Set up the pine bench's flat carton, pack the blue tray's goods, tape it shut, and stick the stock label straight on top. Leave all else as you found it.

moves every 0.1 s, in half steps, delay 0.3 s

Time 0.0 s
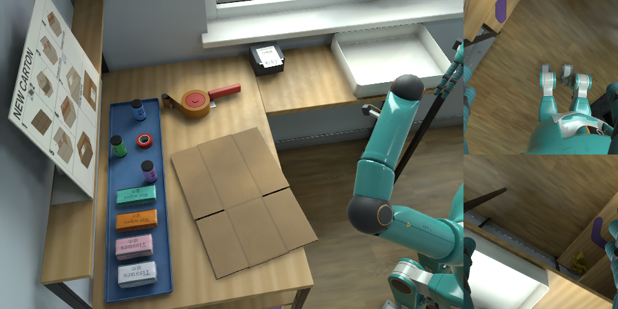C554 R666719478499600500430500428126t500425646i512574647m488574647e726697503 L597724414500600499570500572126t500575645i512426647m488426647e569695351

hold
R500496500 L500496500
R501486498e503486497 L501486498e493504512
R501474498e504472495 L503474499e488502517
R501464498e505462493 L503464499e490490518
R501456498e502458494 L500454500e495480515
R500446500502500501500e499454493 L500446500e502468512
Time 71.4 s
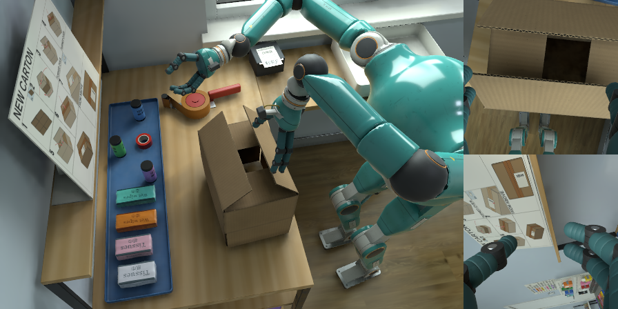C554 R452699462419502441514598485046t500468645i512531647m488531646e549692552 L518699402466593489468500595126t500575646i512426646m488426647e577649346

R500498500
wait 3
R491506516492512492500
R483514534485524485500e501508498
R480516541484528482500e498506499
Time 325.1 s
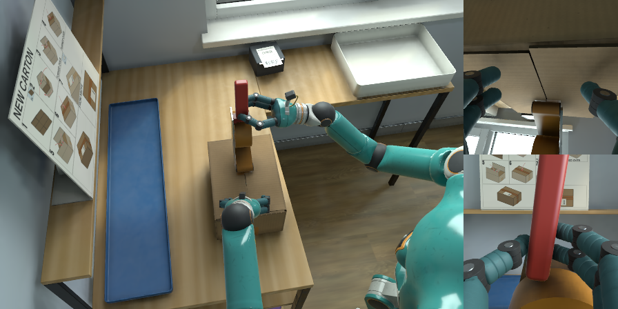C554 R502703433402481489490495599016t500484646i512519646m488515645e612766438 L505745387512578562401508510079t500549645i512453648m488452647e510705277

R498508488 L485496495t500488500i500511500m500512500
R501508478507500499500 L473492492501500498500i500512500m500512500
R501510472507500499500 L463494490506504496500t500490500i500512500m500512500
R500510474 L461498490510510491500t500489500i500512500m500512500
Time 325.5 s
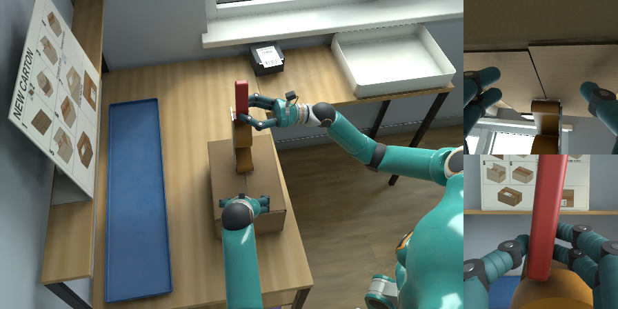C554 R502702432403480489490494599016t500484646i512519646m488515645e612767437 L504744387512578562401508510072t500545646i512456647m488456647e510705277

R499512478505500498500 L463504490516514487500t500488500i500512500m500512500
R499510482 L466508494520516485500t500495500i500503500m500503500
R500512485 L467510495522518484500t500492498i500506499m500506499
R499512487t500526486m500485494 L467510495522518484500t500496500i500504500m500503500
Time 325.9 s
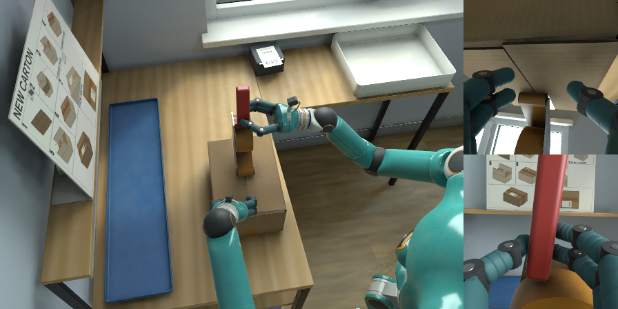C554 R503702427403480489490492599016t500484646i512519647m488515645e611768435 L496743385521572566402513517043t500531646i512471647m488471647e510709276

R499512482 L472516494520516485500t500492498i500507499m500507499
R500510476 L476524494517514486500t500483494i500514496m500514496
R500512470 L486532496510508491500t500497500i500502500m500502500
R501510463 L496536500t500505502i500497501m500497501
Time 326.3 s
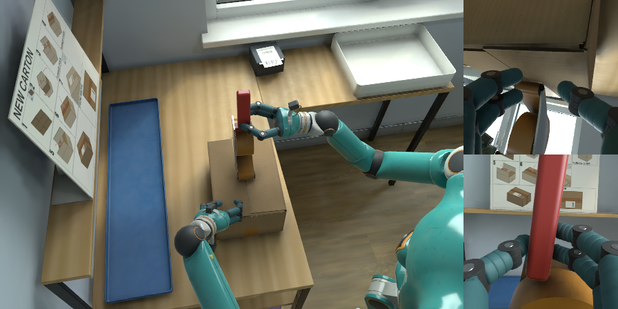C554 R503702424403480489490492599016t500484646i512519647m488515645e610769433 L491744384536559572407520531033t500525645i512475646m488475646e510716279

R502512451 L498534499
R502512440 L500536500i500495503
R500514435 L500538500t500506502i500494503
R499512432 Lt500507502i500493504
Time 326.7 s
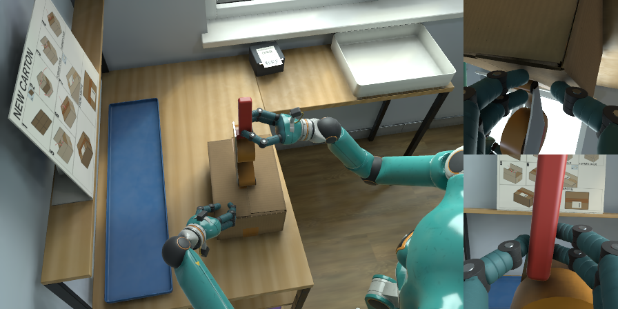C554 R504702417403480489490491599016t500484646i512519647m488515645e608771428 L488747384543550575410522537022t500519644i512481644m488479646e511722283

R500512430e488516451 L502538501495500502500t500509502
R503510429e488514451 Lt500510503i500492505
R501500433499500497500e482508446 Lt500510503i500491505
R500490439e477500448 L502538501t500511503i500490505
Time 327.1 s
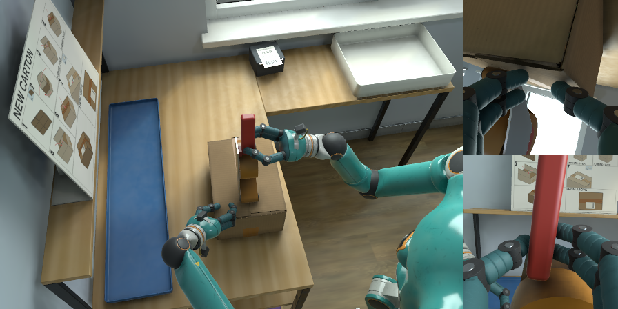C554 R505702403403480489490491599016t500484646i512519647m488515645e605775418 L488747384543550575410522537023t500519644i512480644m488477646e511723283

R501496442513500499500e487498470 Lt500511503
R504504441527500503500e496498494 Lt500512503i500489504
R504510441535500504500 Lt500512503i500488504
R503512443538500503500 Lt500513503
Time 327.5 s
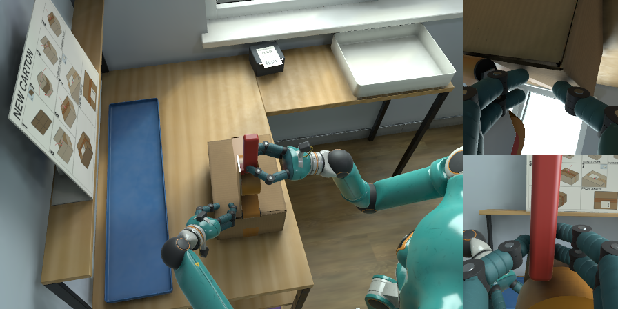C554 R506702386402482488490489599016t500484645i512519646m488516645e600776405 L488747384543549575410522537025t500521644i512480646m488477646e511723283

R503514443538498503500 Li500487504
R503514443538498503500 Lt500514503i500486504
R502514444537500505500 Lt500515503i500485504
R502514444537500505500
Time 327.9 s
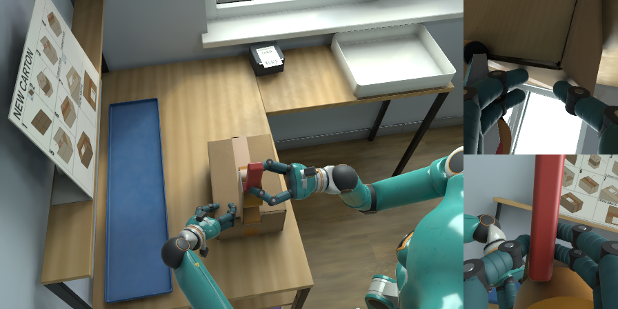C554 R508704373403483484491464593016t500484645i512519646m488516645e600776405 L488747384543549575410522537026t500521645i512480646m488477646e511723283

R503514443538500503500e483486510 Lt500516503i500484504
R502514444538500503500e480482511 Li500484504
R502514444538500503500e478482506 Lt500517503
R502516444538500503500e477480503
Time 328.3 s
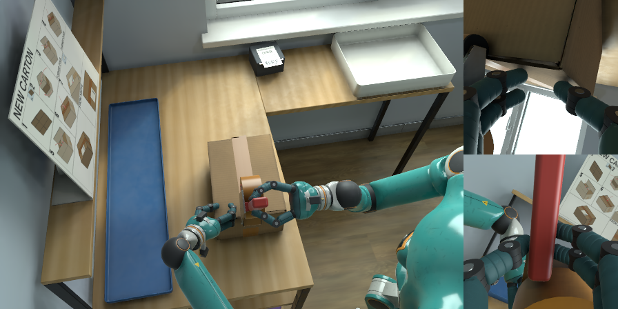C554 R509707362403484480492443581016t500484645i512519646m488516645e599775405 L488747384543549576410521537027t500521645i512479646m488477646e511723283

R502518446538498503500 Lt500518504i500503499
R502526451539498502500 Li500511497
R500542461539500502500 Lt500518504i500511497
R498556469538500503500 Lt500511503i500507497
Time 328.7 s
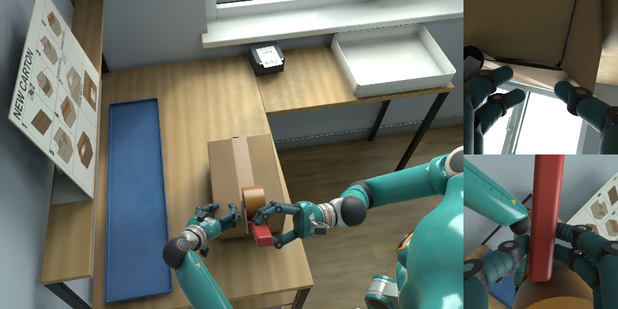C554 R510710349404488476494422563016t500484645i512519646m488516645e595772406 L488747384542550576409520537035t500522644i512464650m488477646e511723282

R499562473538500503500 Lt500498500i500508497m500504499
R500562476538500503500e504498517 Lt500492498i500510497m500508498
R500562476538500503500t500526486m500485495e502496516 Lt500489497i500513497m500510497
R496566479539500502500e501496513 Lt500489497i500514497m500508498
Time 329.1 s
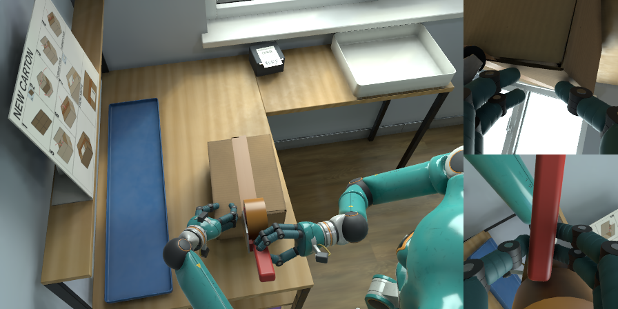C554 R511721339404493473496407536016t500484645i512519646m488516645e594771408 L488747384542550576409520537030t500522644i512472647m488477646e511723282

R495568481539502502500e500496511 Lt500493498m500504499
R497566481539502502500e497494507 Lt500511504i500504502m500491503
R500560474538500503500e493494501 Li500504502
R498546480530500502500e494494499 Li500505502
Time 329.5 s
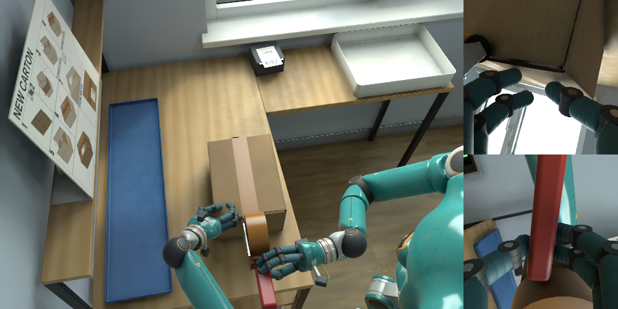C554 R512735333404499472499400509016t500483645i512519646m488515645e595770410 L489747384544549575410523537014t500511641i512474645m488487644e511723283

R497522492515500500500e496496500 Lt500510503i500506502
Re495496502 Lt500511503i500506501
Lt500512503
Lt500513503i500506500
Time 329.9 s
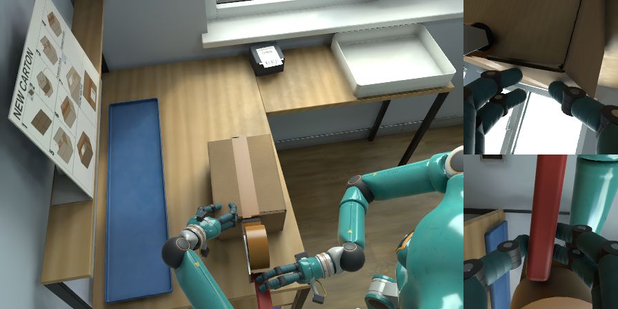C554 R512744328404502472501401490016t500483645i512518646m488515645e594770410 L488747384544549575410523538024t500517644i512474647m488477647e511723283

L497502503500500500500t500514503i500506500
Lt500515503i500506500
R497500501 Lt500513503
Lt500509502i500498500
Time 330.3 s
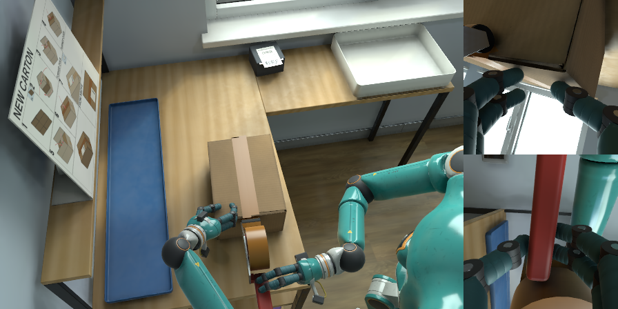C554 R512745328404503472500401490016t500483645i512518646m488515645e594770410 L489747383545549575411523538027t500521644i512477647m488477647e511723283

R500500500
R501502498504500502500 L500514500i500496500
R505506493508500501500 L500526500495498502500t500505501
R508518486514500502500 L500532500492498503500
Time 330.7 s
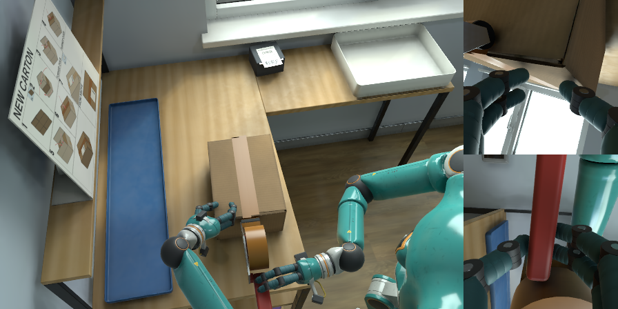C554 R512744328404503472500401490016t500483645i512518646m488515645e594770410 L488746384544549575410523538032t500527646i512479647m488477647e511723283

R505538478525500502500 L500532500t500505501
R501546478529500504500 Lt500505502
R498528488519500502500t500527485m500487495 Lt500505502
hold
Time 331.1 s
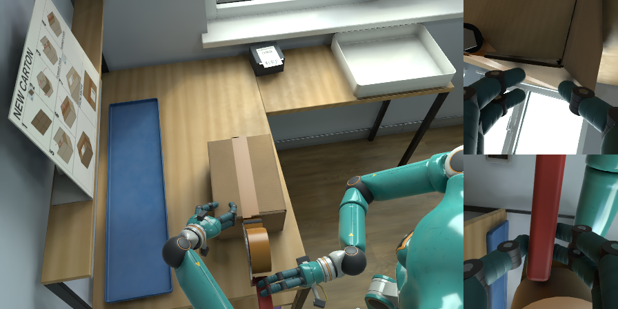C554 R513747326404503472501402483016t500483645i512518646m488515645e594770409 L488746384542550576410520538032t500526645i512477647m488477647e511723282

hold
Li500501499
Lt500505502
R497500503
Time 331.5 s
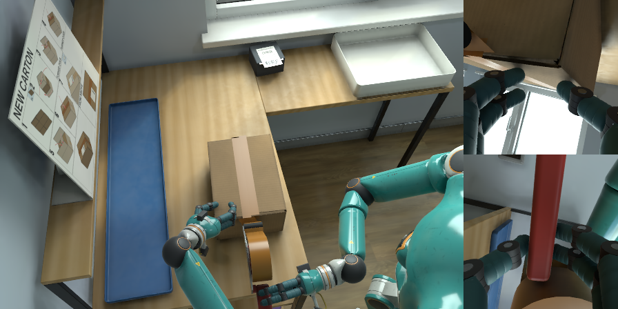C554 R513752324404506473502404472016t500483645i512518646m488515645e593770408 L488747384542550576409520537031t500525645i512477647m488477647e511723282

R495504507502498501500
R494504513
R495504517
R496500518e501494518
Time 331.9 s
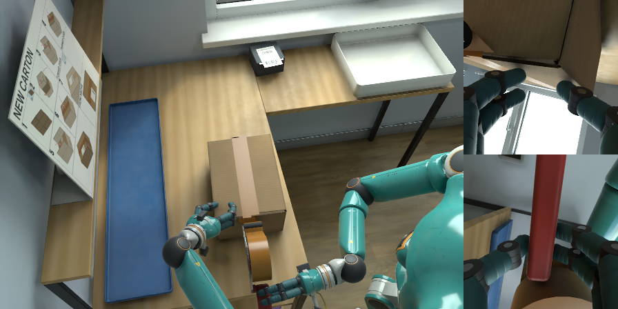C554 R513753324404505472503404472016t500483645i512518646m488515645e593770408 L488747384542550576409520537030t500524645i512478646m488477647e511723282

R496500518e501494518
R497500516e502494516
Re500496509
R496500509
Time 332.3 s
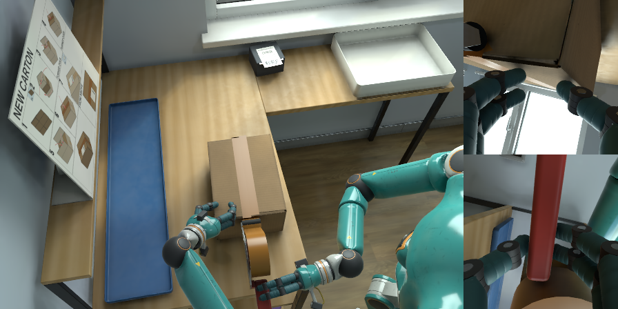C554 R513753328404505472503404473016t500484645i512518646m488515646e594769412 L488747384542550576409519537030t500524645i512478646m488477647e511723282

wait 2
R495482511492502499500
R494464515481502498500 Lt500504501
R494458515477502497500
R494462515479502498500e498500499
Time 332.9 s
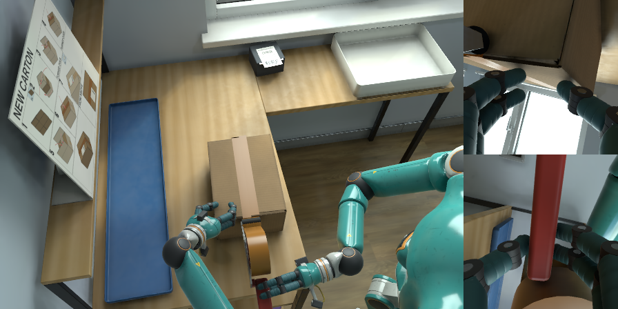C554 R513753328404505471503404473016t500484645i512518646m488515646e594769413 L488746384542549576409519537030t500525646i512478646m488477647e511723282

R495488515e500500504
R496516514503502499500e507502509
R495534511e512508507
R494538508506502501500e515510505
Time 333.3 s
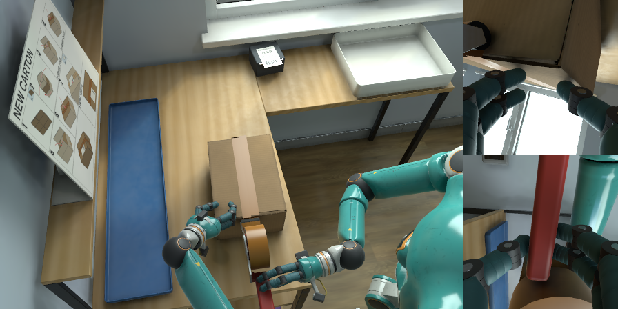C554 R513744329405502470501400490016t500484645i512519646m488515646e595770411 L488747384542549576409519537030t500524645i512478646m488477647e511723282

R494540508e515512505 Lt500504502
R496536509e515510505
R496524509e509506504 Lt500503502
Re502500505
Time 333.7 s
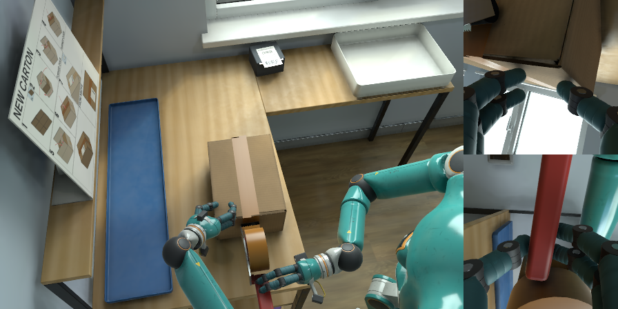C554 R513752330405502470501401489016t500483645i512519646m488515645e598773412 L488747384542549576409519537030t500524645i512478646m488477647e511723282

Lt500503501
hold
R495500511502502501500
R494480519490502498500
R494458530477502497500e502498510
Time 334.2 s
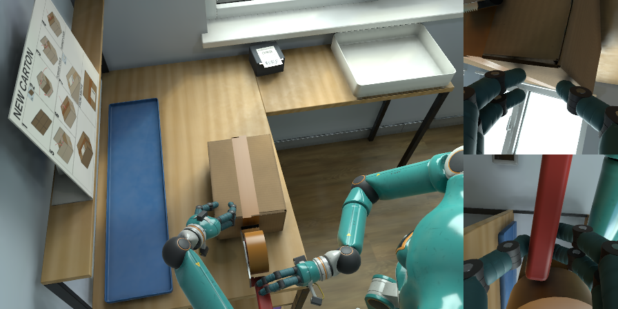C554 R513754330405502470501401489016t500483645i512519646m488515645e599774412 L488747384542549576409519537030t500524646i512478646m488477647e511723282

R494446534471502496500m500489496e502498510
R493444536469502497500e501500507
R493448536469502497500e504500506
R492452538471502496500e506500507
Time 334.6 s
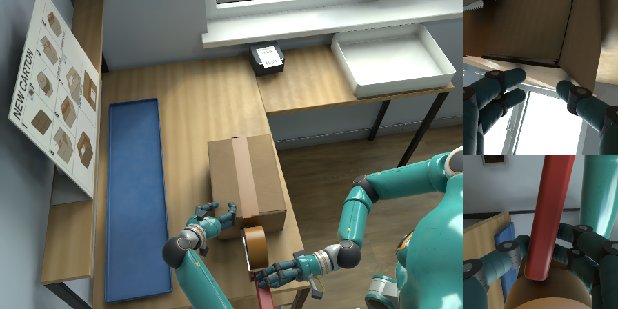C554 R512747334405499470499400506017t500483645i512519646m488514645e600774413 L488747384542549576409519537030t500524646i512478646m488477647e511723282

R493456541471502496500e508502508
R494460543469502497500e508504508 Lt500504501
R493462545469500497500e508504508
R492462543469500497500e507504505
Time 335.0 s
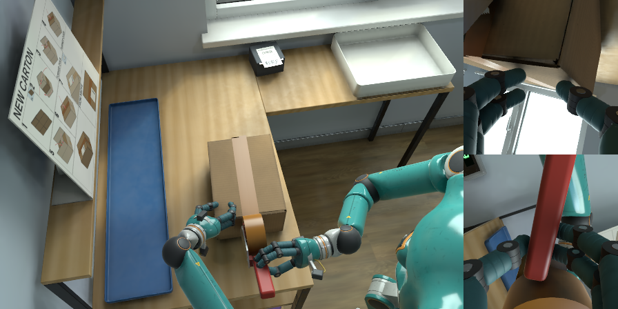C554 R511737340404495471496404529017t500483645i512519646m488514645e601775413 L488747384542550576409519537030t500524646i512478646m488477647e511723282

R493460541469502497500e506502501
R495462537473502497500e503502499 Li500499501
R496478524486500498500e501500503
Re500500504
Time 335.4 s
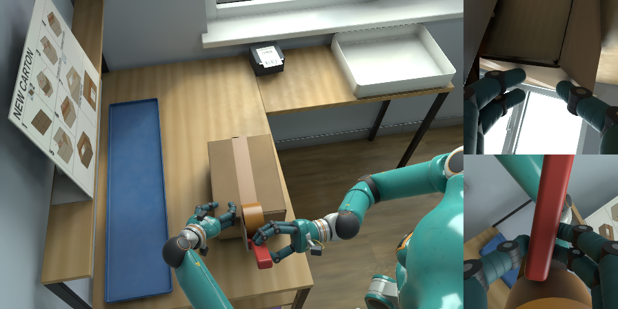C554 R510729349404490474494416553016t500483645i512519646m488514645e604776414 L488747384542550576409519537030t500524645i512478646m488477647e511723282

hold
hold
R495472476491500500500 L499486497
R494446458478498499500e461494439 L494446498t500503501
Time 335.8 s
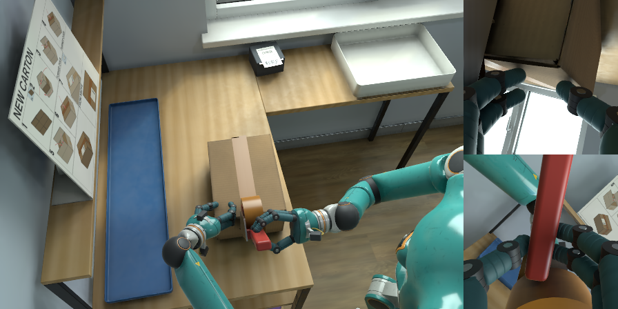C554 R510725353404489475493422563016t500483645i512519646m488514645e604776413 L488747384542549576409520537030t500524645i512478647m488477647e511723282

R500436474473494497500e467488461 L492432499t500501500
R505444509469488497500e483488495 L497452497t500498500
R506450535468484499500e495490522 L500474500
R506454546469484497500e500490535 L500488500t500498500
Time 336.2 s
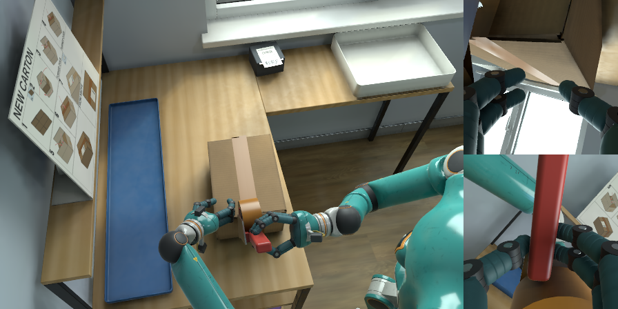C554 R509716348404486475491432573016t500484645i512519646m488515646e599776405 L487738384543551574410522537033t500527646i512477647m488477647e510718284

R506452546470484498500e501488538 L498492499
R508454547470484500500e504490537 L499492497
R506456551468484499500e504490537 L500492500
R507456560468484499500t500527485m500486495e505488539 L500492500
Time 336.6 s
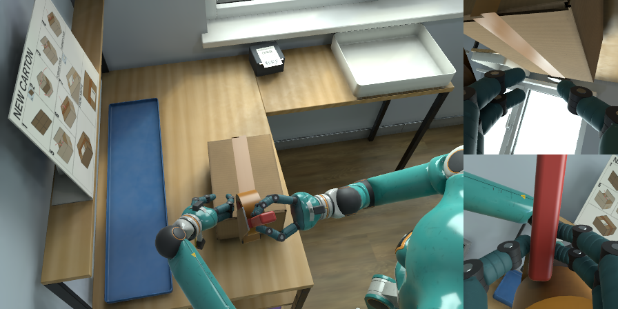C554 R510706355407482469482450585016t500484645i512519646m488516646e598774408 L487734384543552574410522537031t500525646i512477647m488477647e510716284

R505456574470488498500e509486545 L500492500
R503462589474494495500e513484551 L499492497
R503472597483504495500e518484554
R501486603493512495500e524486556
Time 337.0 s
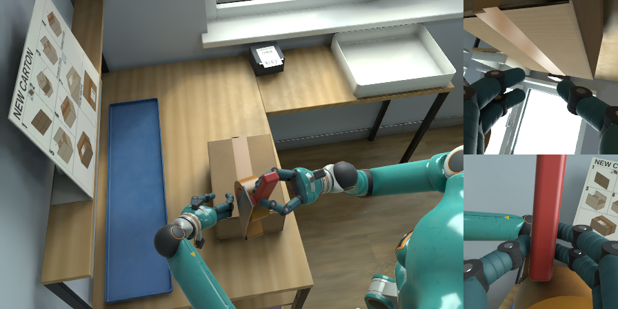C554 R512697367411474463470472591016t500484644i512519646m488516646e599771416 L486733383543552574410522537031t500525646i512477647m488477647e510715284

R500492605498514495500e526484555
R498494606501516494500e527482553
R498494606501518494500e528478551
R498496606501518494500e529478548
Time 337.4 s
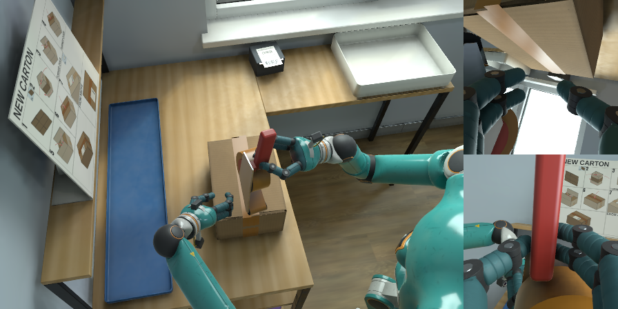C554 R512691392408475471474484595016t500485644i512519647m488516646e604767431 L486732383543552574410522537031t500525646i512477647m488477647e510714284

R498496606501516494500
R498494600501516494500
R500494561502510496500
hold
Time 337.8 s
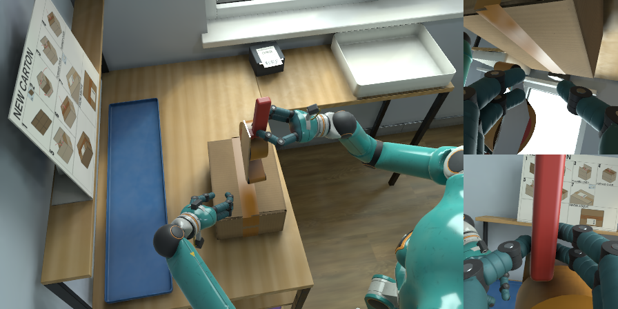C554 R512691415404479482485485598016t500485644i512519647m488516646e611762442 L486732383543552574410522537031t500525646i512477647m488477647e510714284

Rt500525487m500484494
hold
R500500500
hold
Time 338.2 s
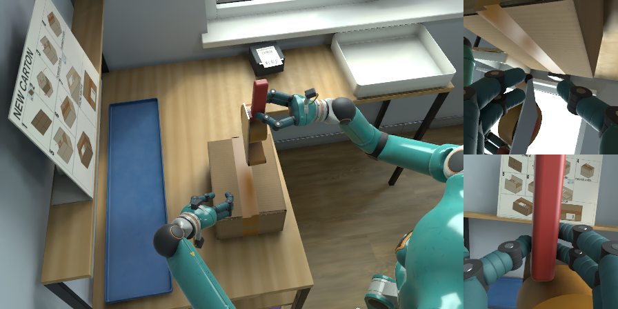C554 R512690423403481487489485598016t500485644i512519647m488517646e613760445 L486732383543552574410522537031t500525646i512477647m488477647e510714284

R499492517 L505488498
R496476544 L514468493
R495466566 L519454491
R497464573 L519452491
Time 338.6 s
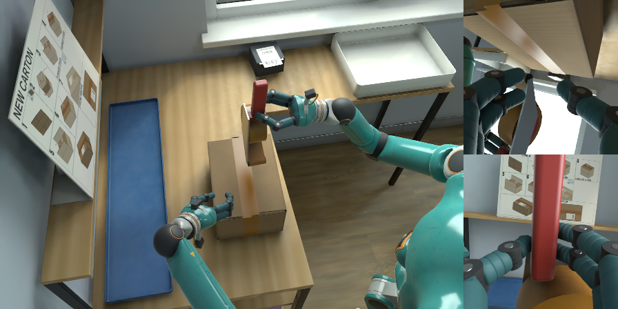C554 R512690425403481487489485598016t500485644i512519647m488517646e613760446 L487731383543552574410522537031t500525646i512477647m488477647e510714284

R497464573 L519452491
R495464572 L520452489
R496472555 L517464492
R500484526500502500500 L509482495
